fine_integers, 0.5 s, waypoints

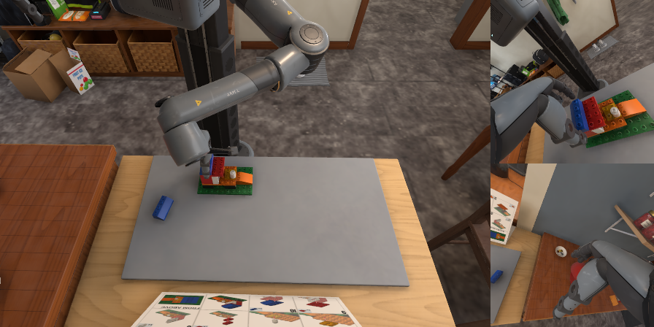R 526 43 475, 0 0 -100, 100 0 0, 96, tips 17 -13 122, 29 106 123, 6 107 125, -18 107 121. L 409 321 114, 0 0 -100, 82 58 0, 48, tips 16 -2 124, 28 -90 125, 6 -44 68, -13 -42 60. Base. Camera 768 633 743, -51 -27 -81, -45 89 -2
52626,4268,47543,-22200,-22219,18,9600,1682,-1272,12193,2906,10598,12349,560,10701,12461,-1797,10680,12108,40942,32088,11397,-14397,-27887,-62,4847,1553,-209,12350,2752,-9023,12497,560,-4388,6845,-1341,-4200,5974,0,0,0

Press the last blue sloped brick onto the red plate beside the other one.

52594,4247,47541,-22201,-22219,10,9600,1682,-1267,12194,2905,10594,12350,560,10697,12462,-1797,10677,12109,46819,28953,12061,-15835,-27124,-68,4927,1680,-154,12350,2804,-9163,12489,560,-4346,7436,-1336,-4076,6565,-2,0,1
